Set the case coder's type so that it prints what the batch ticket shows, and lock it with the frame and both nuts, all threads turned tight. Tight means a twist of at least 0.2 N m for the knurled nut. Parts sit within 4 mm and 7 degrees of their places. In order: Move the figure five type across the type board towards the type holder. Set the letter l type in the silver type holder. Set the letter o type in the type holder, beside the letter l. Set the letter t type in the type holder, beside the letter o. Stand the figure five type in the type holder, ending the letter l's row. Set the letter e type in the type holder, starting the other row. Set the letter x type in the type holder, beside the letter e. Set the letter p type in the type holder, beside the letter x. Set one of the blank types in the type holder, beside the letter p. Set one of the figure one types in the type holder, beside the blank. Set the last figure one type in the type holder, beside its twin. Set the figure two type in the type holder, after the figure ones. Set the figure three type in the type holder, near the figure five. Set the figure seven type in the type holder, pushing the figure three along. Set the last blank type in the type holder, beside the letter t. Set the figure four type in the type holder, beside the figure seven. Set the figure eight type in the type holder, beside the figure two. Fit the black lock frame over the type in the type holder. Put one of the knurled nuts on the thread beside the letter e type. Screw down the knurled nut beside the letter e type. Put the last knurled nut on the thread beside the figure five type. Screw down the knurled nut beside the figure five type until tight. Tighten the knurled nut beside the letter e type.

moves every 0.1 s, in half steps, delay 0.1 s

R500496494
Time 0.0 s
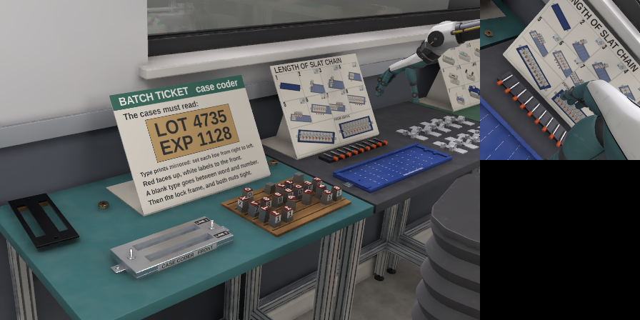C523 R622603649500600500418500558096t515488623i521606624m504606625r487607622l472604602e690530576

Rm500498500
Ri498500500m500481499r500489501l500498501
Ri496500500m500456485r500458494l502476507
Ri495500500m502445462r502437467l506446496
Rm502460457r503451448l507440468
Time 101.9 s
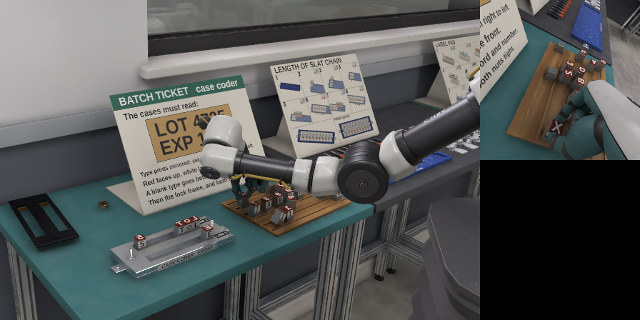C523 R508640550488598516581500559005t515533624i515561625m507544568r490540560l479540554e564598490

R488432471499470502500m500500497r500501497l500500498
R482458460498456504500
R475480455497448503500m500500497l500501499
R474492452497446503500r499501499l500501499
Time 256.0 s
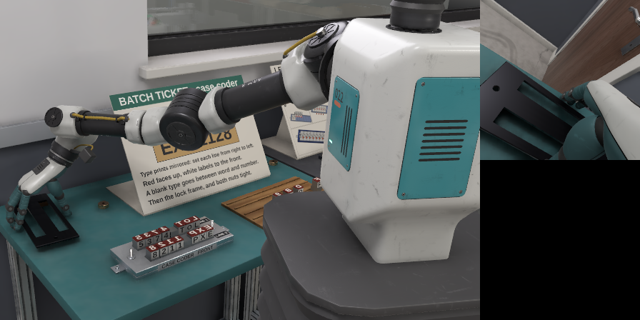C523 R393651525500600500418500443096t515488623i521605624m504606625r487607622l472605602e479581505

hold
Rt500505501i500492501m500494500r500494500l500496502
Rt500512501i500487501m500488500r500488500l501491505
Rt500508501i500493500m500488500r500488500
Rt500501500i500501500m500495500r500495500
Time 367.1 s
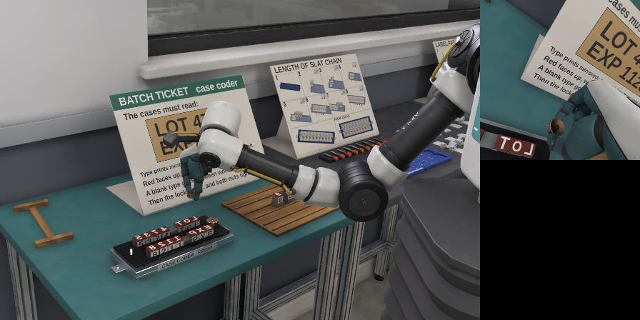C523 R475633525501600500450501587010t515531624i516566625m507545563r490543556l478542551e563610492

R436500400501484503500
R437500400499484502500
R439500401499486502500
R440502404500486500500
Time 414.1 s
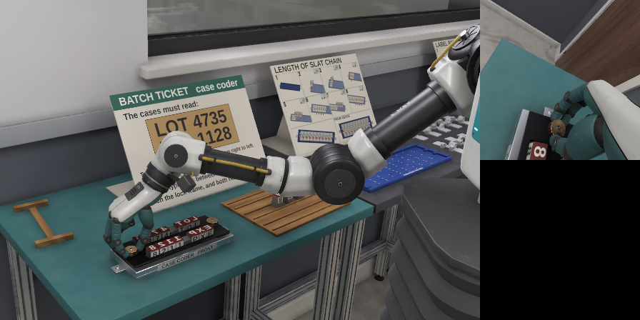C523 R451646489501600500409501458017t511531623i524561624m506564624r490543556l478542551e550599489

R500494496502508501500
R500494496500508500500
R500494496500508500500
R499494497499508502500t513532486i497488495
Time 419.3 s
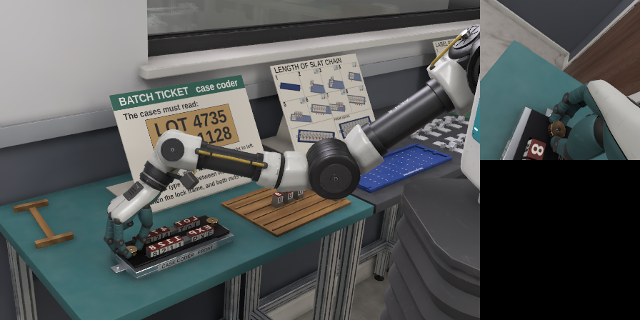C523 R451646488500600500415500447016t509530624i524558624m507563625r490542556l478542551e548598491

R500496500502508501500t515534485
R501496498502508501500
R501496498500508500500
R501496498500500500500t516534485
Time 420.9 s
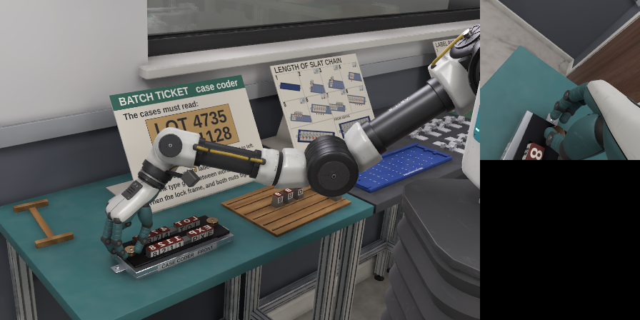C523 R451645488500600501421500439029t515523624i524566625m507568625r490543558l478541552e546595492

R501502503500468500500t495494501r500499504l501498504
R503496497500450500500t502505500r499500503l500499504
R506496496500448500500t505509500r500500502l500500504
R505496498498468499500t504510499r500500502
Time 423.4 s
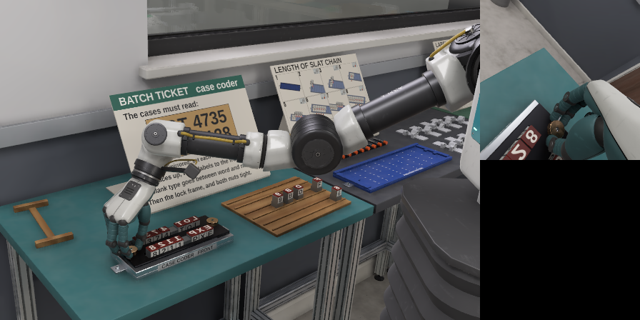C523 R451646489500600500437500423018t514529624i524561625m506563625r490541562l479540556e542589494

R502496496500532500500t502518495m500492497l500500499
R502496496500528500500t504519494i499493498m500491497r500500499
R502496496500524500500t505520494l500500499
R502496496500522500500t507522493i498493497m499490496r500500499
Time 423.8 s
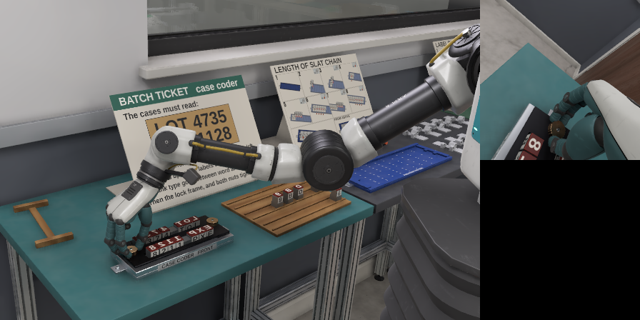C523 R451646488500600500423500436018t511529624i524559625m507564626r490541561l478540555e546595492

R501496498500520500500
R501496498500520500500t509524492i498492497m499488495r500501499l500500499
R501496498501522503500
R501496498502522501500t511526491i498491497m499487495r499501498l500501499
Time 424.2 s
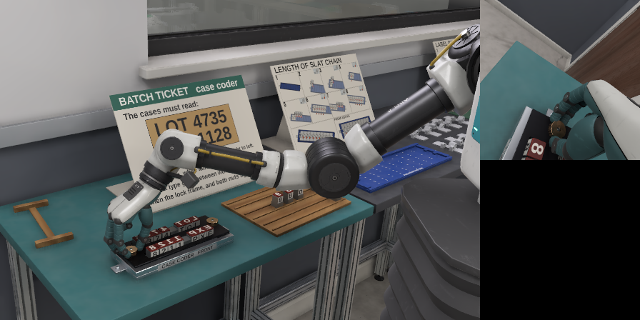C523 R451646488500600500415500447017t511529624i524559624m506564625r490542560l478540554e549598491

R501496498500520500500t511527490i498491497
R499496502500514500500t504527490m499485494
R498496504502510501500t498523491i499491497m500484493r500500499l501500499
R500496506502508501500t494518492i499492497
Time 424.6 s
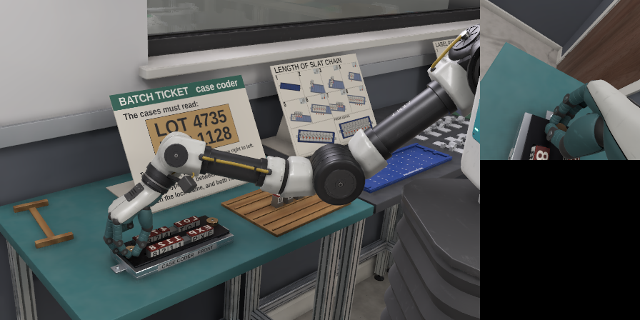C523 R451646487500600499410499456000t525549618i523554623m506560625r490542558l478541553e550599489

R503496508502508501500i499492497m500486494
R505498509502508501500t494511495i498490496m499486493
R506498507503506499500t494512494i498489495r500501499
Rt494514494i498487495m499485493l500501499
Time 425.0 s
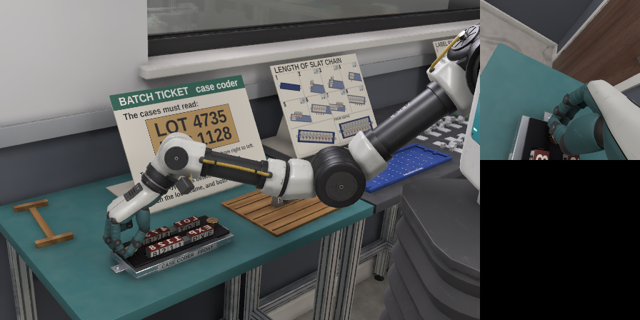C523 R451646487499600499408499460000t525550618i523556624m506559625r490542557l479541552e551600488

Rt494515493i498486494m499484492
Rm499483492r500500499
Rt494513494i497484494m499484493
Rt495511495i497485494m498485493
R507492509503496499500t494505498i497489496m498489495r500500501l501499501
R507486509503492499500t491490503i498500499m499500498r500498503l500500503
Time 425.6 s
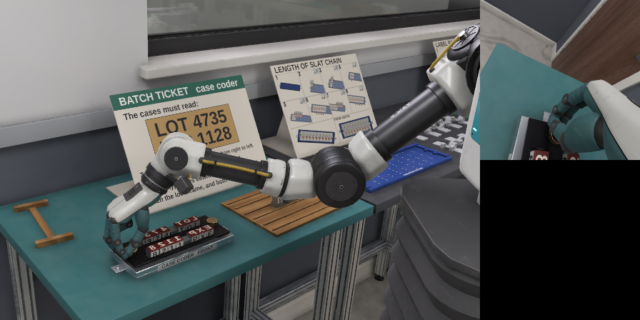C523 R450645487500600499408499461000t526551619i525557625m506559626r490543556l478542551e551600488

R507486509503488499500t489476506i500509500m500508500r500498507l501498507
R505490509502488501500t489474506i501511500m500510500r500499505l500499504
R505496509502488501500t488473505i500509501r500500503l500499502
R504502502501486498500t493481501i499504500r500500502l500500502
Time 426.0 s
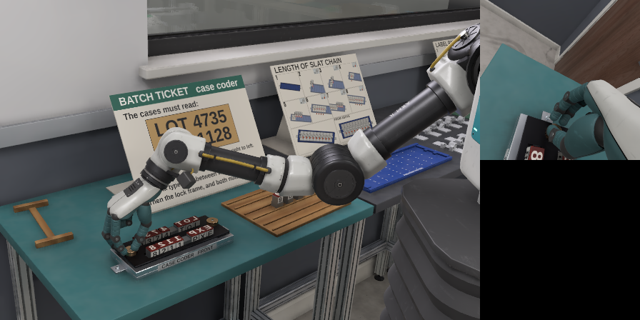C523 R451643488499600500411499454022t517530624i525567625m506568626r490541563l479540557e550599490

R501498498500486500500t499495500r500500502
R499496497500486500500t501502500i500501500m500500499r500500502
R503498497500490500500t502505500r500500502l500499501
hold
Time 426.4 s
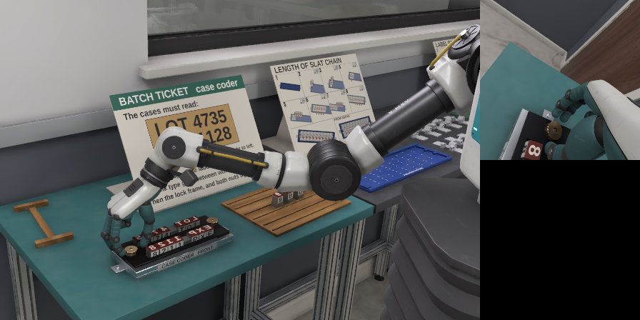C523 R451644489500600500416500446033t514522624i524569626m507570625r490541565l478540559e548597491

R503496499500498500500r500499501
R503496499500498500500
R501496498500482500500
R502496496500460500500
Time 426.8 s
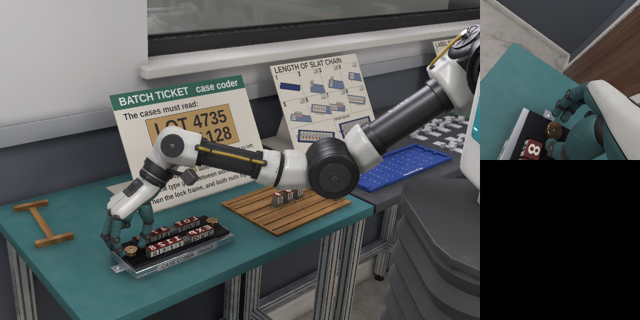C523 R451644489500600500417500444031t515524624i524569626m507570625r490540566l478539559e547596492

R501494498502446501500
R503496499500442500500
R503500499500458500500
R503504499
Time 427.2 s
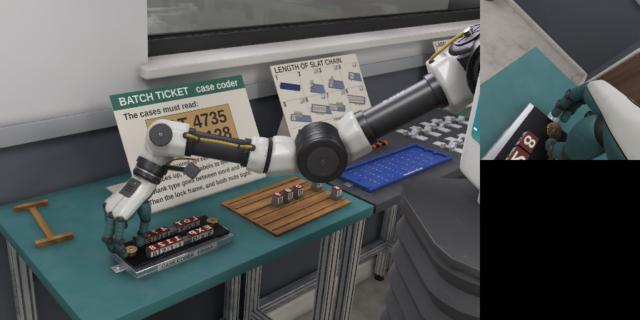C523 R451644489500600500441500419031t515524624i524569626m507570625r490540566l478539559e539585495

R505506498
R504502500
hold
R503498499
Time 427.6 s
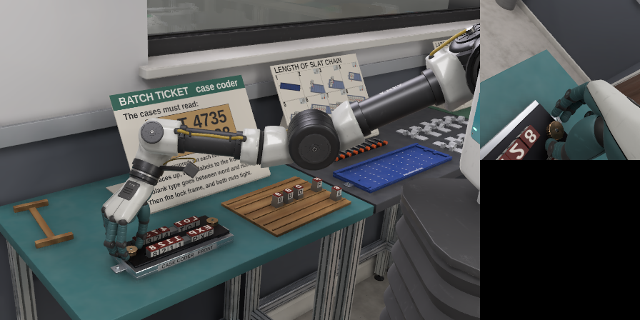C523 R451646489500600500445500417031t515524624i524569626m507570625r490540566l478539559e539584495

hold
hold
Rt500503500i500495500m500497501
Rt500512500i500487500m500489501
Rm500488500
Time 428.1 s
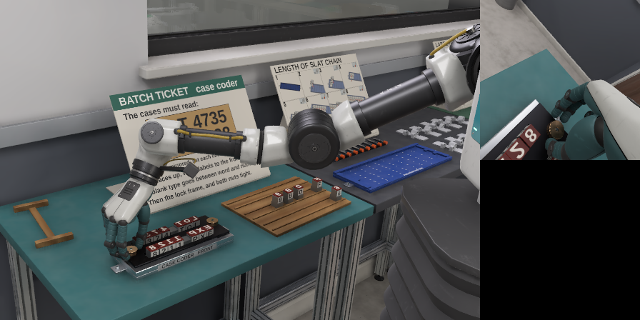C523 R451646489500600500445500417025t515526625i524566626m507566626r490540566l478539559e538584495

Rt501503499i499496499m500499499
Rt501507497i499499498m499501498r500501498l501500499
R503498497t501514496i499496498m499494497l501500498
Rt501515497i499492499m500491498r500500497
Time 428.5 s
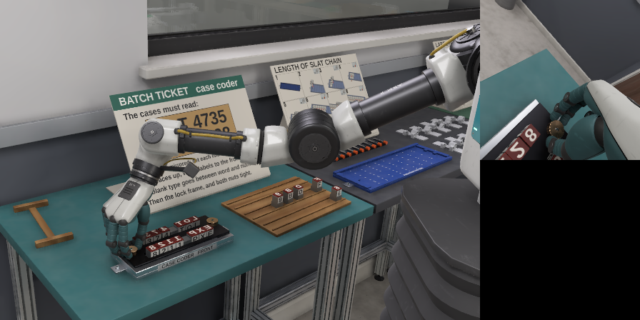C523 R451646489500600500445500417020t515528624i524562625m506563625r490541565l479539558e538584495

R502496496500510500500t501516497i499491499r500500497l500501498
R503496497500524500500t501517496i499491498
R503498497500532500500t501519495m499492497r500501498l500501498
R503498497500534500500t502520494i498492497m499491496
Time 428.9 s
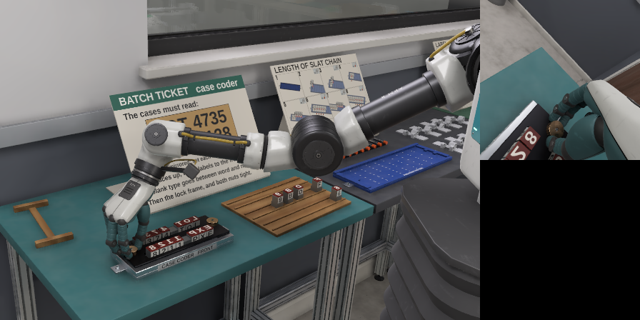C523 R451646489500600500435500424018t513528625i525560626m507562626r490541562l479540556e542590494

R503498497500530500500
R502496496500526500500t505522493i498492497m500490495r500500499l500500499
R501496498500522500500
R501496498500522500500t508524493i498491497m499488495r500500499
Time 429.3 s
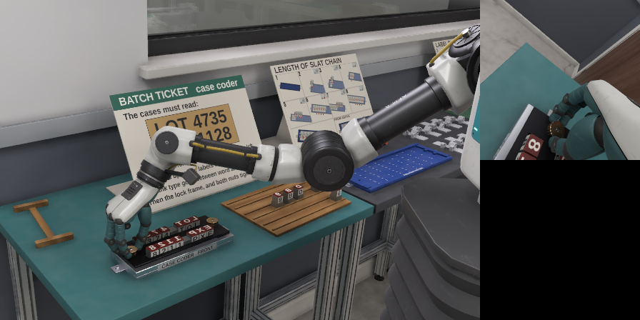C523 R451646489501600500422500437017t510529625i524559626m507563626r490541561l478540555e546595492

R501496498501522503500t509525492m499487495r500501499l500500499
R501496498501520503500
R501496498500516500500t510527491i497490496m499486494r500501499
R501496498500512500500t512528490i497489496m499485493
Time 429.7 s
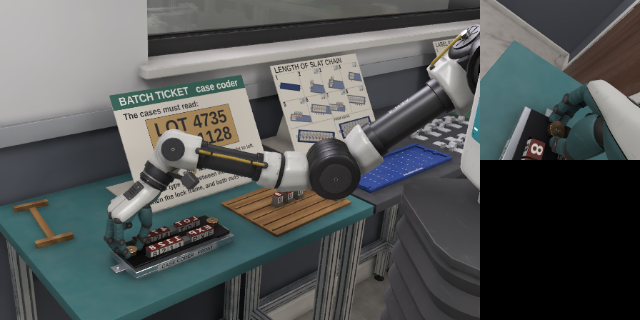C523 R451646489500600500415500447017t509530624i524559626m507563626r490542560l478540554e549598491

R501496498500510500500
R501496498502508501500t514530489i498488496m499484493r499500499l500501499
R501496498502508501500t514531488m498483492
R501496498500508500500t515533487i497488495m498482492r500500498
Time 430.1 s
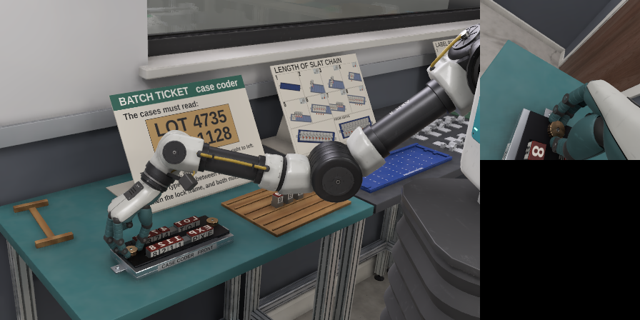C523 R451646489500600500412500452016t509530624i525558626m506563626r490542559l478541553e549599490

R501496498500508500500
R502496496500508500500t515534486i495485494l501500499
R502496496500508500500t515535485i495484494
R502496496500508500500t516536484i495483493m501483492r500501499
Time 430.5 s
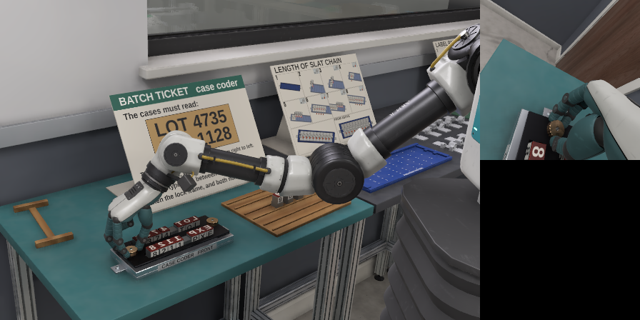C523 R451646489500600500410500456015t509530624i525559626m504561625r490542557l479541552e550599489

R503496499500500500500
Rt517538482i496481492m501482491l500500499
hold
R505496493
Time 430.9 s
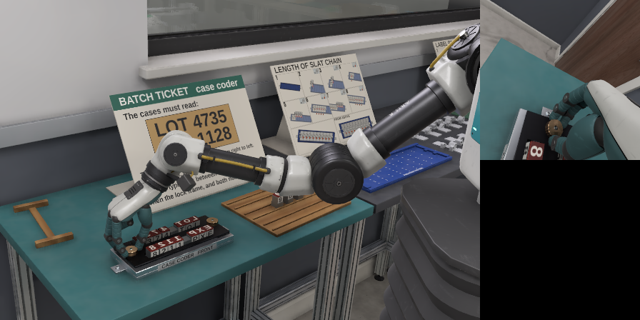C523 R450646490500600500410500456016t513530624i526561626m507560625r490543557l478541551e550599490

hold
R503494497500500500500i493478491r499500499l500501500
hold
hold
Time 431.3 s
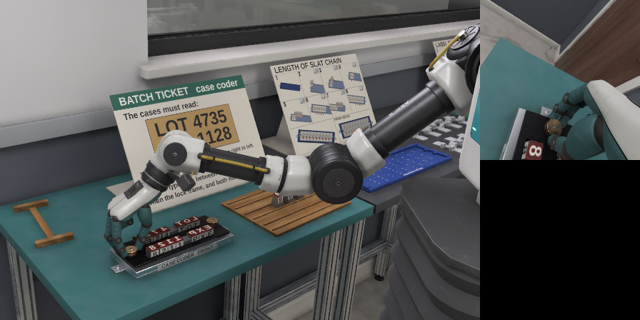C523 R450646490500600500410500455016t513530625i522563627m508560625r490543556l478542551e550599490

hold
hold
R506496492500496500500t508520493i500488496m498492496
R508496486500490500500t498500500i501500500m500501500
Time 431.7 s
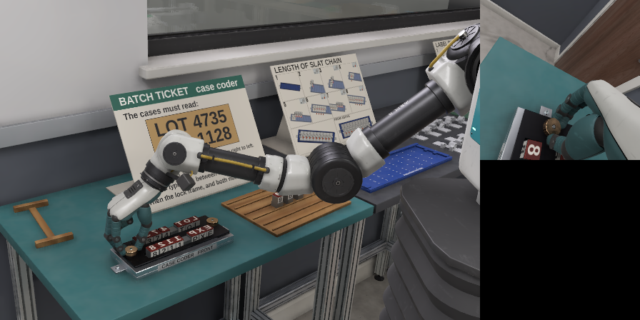C523 R450646490499600500411500455016t515530625i520563627m507559625r489543556l478542551e550599490

R508496486500488500500t498498500i501502500m501503500
R506498490499488497500t499496500i500503500m501505500
R505498493499486497500t501493499i500508499m501509500r500499502l500499501
R505498498500486500500t503495499i501506499m499508500r501497503l501498505
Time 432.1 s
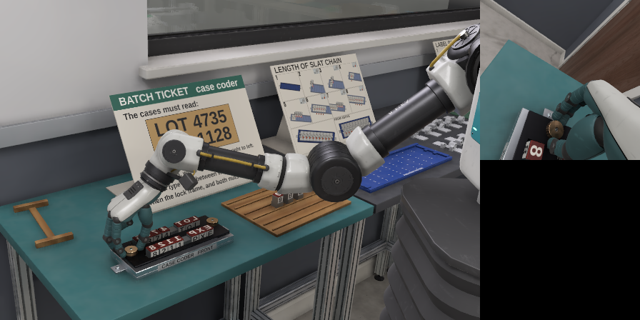C523 R451645488500600500415500448027t513525625i521568627m508566625r489543556l478542551e548598491

R503498499500488500500t502498500i501502499m499505500r500498506l500499503
R502494501500490500500t501501500i501499499m499501500r500499504l501499505
R500472504500496500500i502499500m500499500l501499504
R507450509500508500500i502499500m500499500r500500502
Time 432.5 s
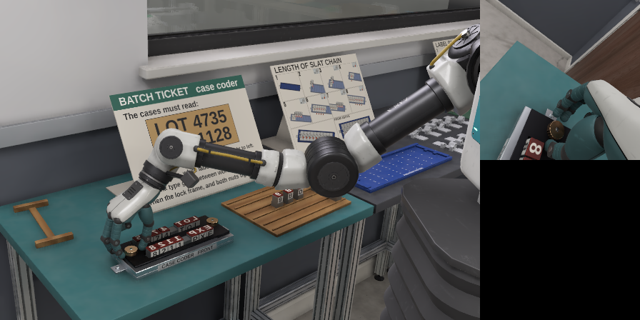C523 R451644489500600500418500442032t515523624i522570625m507570625r490540562l478540557e547596492

R525442523500530500500t500501500r500500502l500499502
R547454537500548500500r500500502
R564472550500560500500r500500502
R568486554501564498500r500500502
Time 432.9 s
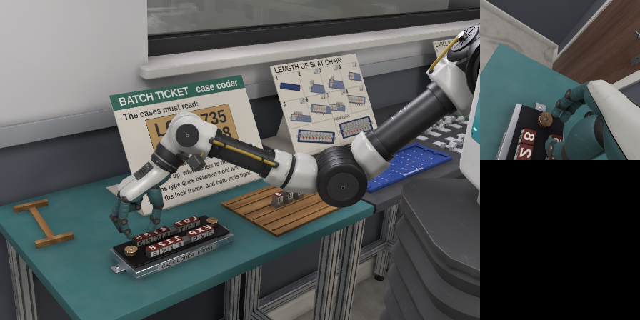C523 R458635496499600500406499466031t515524624i524569626m507570625r490540564l478539559e556605493

R570494555501566498500
R570496555501568498500r500500501
R568496554500568500500
R568498554501568498500
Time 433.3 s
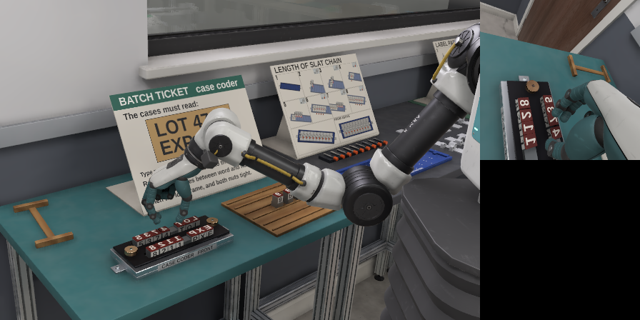C523 R471635507500600500401500511031t515524624i524569626m507570625r490540566l478539559e569614493

R568498554501562498500
R568498554501558498500
R561502551503550499500
R553510544501544498500
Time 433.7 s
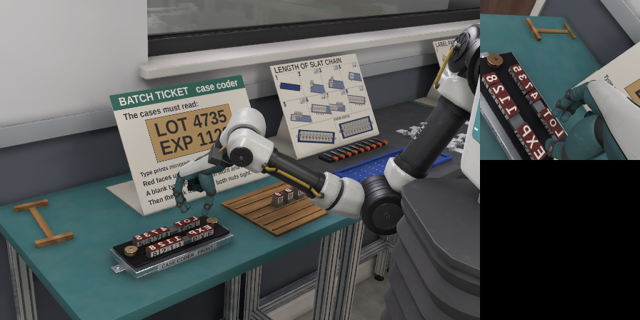C523 R484635517500600500412500548031t515524624i524569626m507570625r490540566l478539559e578618495

R541522532501534498500
R529528523500526500500
R517522511
hold
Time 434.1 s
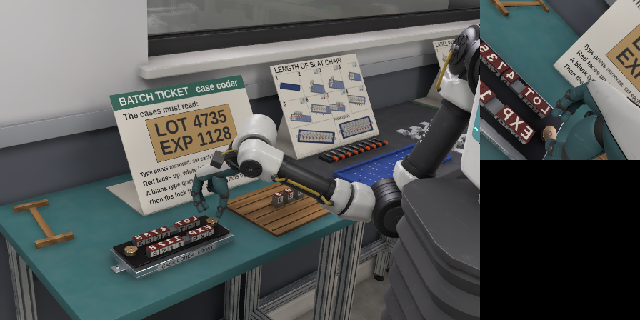C523 R490640523500600499422500563031t515524624i524569626m507570625r490540566l478539559e583620496

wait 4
R501498498
hold
hold
hold
R501506498502502501500t501503500i500498500m500498500
R500516500t501509498i499495499m499495499r500500498l501501499
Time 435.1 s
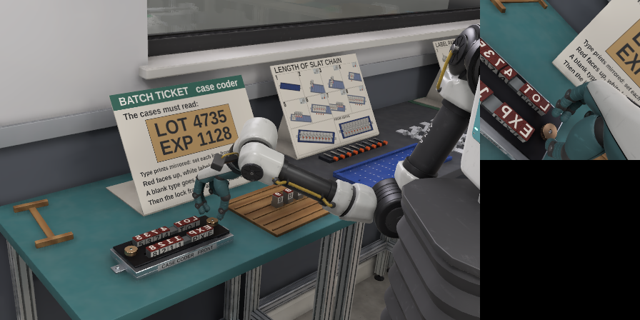C523 R490640523500600500422500563031t515524624i524569626m507570625r490540566l478539559e583620496

R501522498t500504499i500497499m500498499r500501500l501500500
R501518498t500498500i500501500m500501500r500500501
R503514499l500500501
R501508498
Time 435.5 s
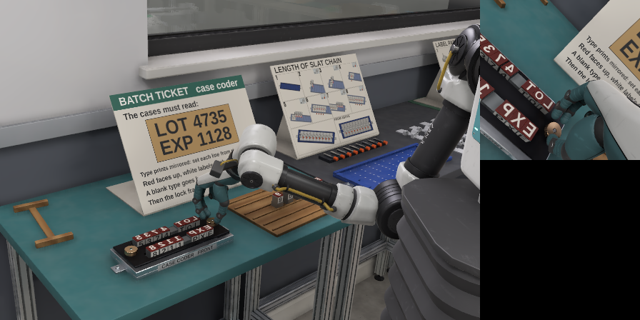C523 R490644523500600500423500564025t515527623i524567625m506568625r490540566l479539559e585620496

R501502498t500498501
R501498498t500499500
R501498498
Rt500501500
hold
Rt500504500i500498500m500498500r500500499
Rt500500501i500501500m500500501r500500499
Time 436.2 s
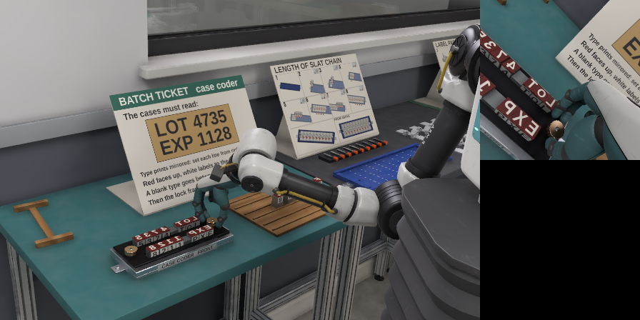C523 R490646523500600500423500563026t515526624i524567625m506567625r490540566l479539560e585620496

Rt500511500i500489500m500489500r500500499
Rt500504499i500498499m500499499
R501498498t501514496i499495498m499496497r500500498l500500498
Rt503525490i498492496m499491494r500500497
Rt504531486i498488495m499487494r500500497l501500497
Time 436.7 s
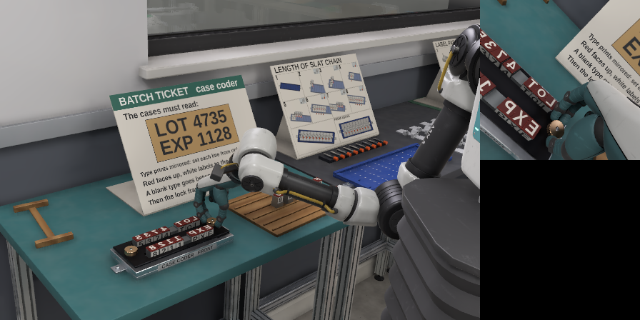C523 R490646523500600500423500563020t515529624i523563624m506564624r490540564l478539558e585620496

Rt503530487r500500497
Rt503530487i498486495m500486495r500500497l501501498
Ri498486496r500500497l501501498
R497494501500508500500r500500497l500500498
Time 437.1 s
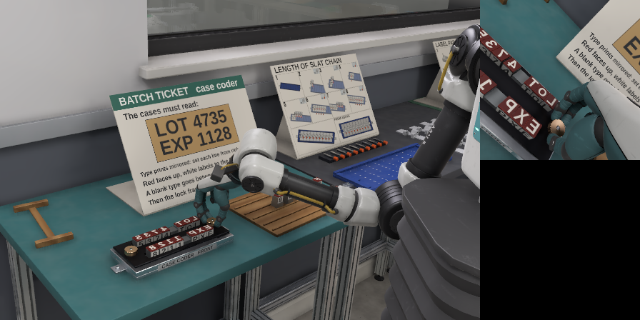C523 R490646523500600500423500563017t515531624i523562624m506563624r490540561l479540555e585620496

R498496499500520500500t503531487l500500498
R498496499502530501500r500501498l500500498
R498496499502534501500
R500496500500534500500r500501498l500501498
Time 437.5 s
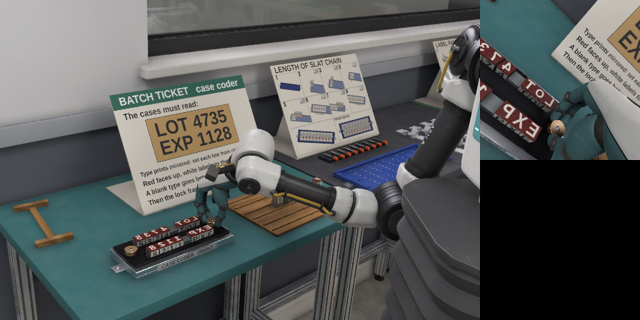C523 R490646523500600500432500573017t513530624i523561624m506563624r490540558l479540553e583620492

R499496502500532500500
R501496503500532500500t509531487i498488496r499501499
R501496503501530498500
R502496501501526498500t512532487i498490496m499485493r500502499l500501499
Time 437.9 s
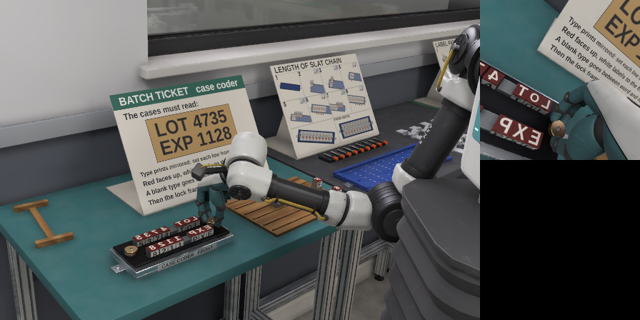C523 R490646523500600500448500586017t509530623i524560624m507564625r490541556l478541551e579618490

R502496501502520501500
R504496502502516501500
R504496502500512500500
R506496502501510498500
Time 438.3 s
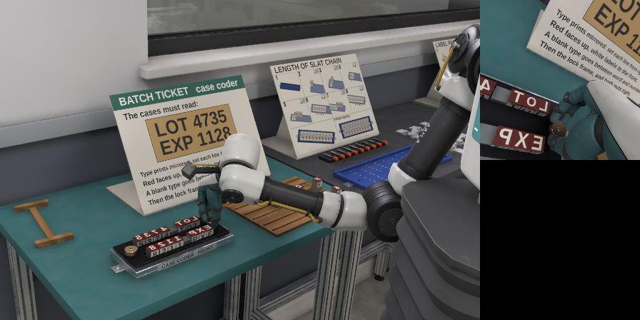C523 R489646522500600500459500591016t514531624i524559624m507564625r490543556l478542550e577617488

R506496502501510498500
R506496502503512499500
R506496502502512501500
R503496499500498500500
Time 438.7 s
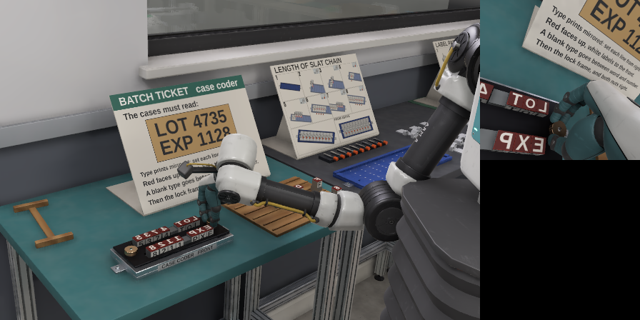C523 R489646522500600500464500593016t513531624i524559624m507565625r490543556l478542550e576617488

Rt509531486m498483492
hold
hold
hold
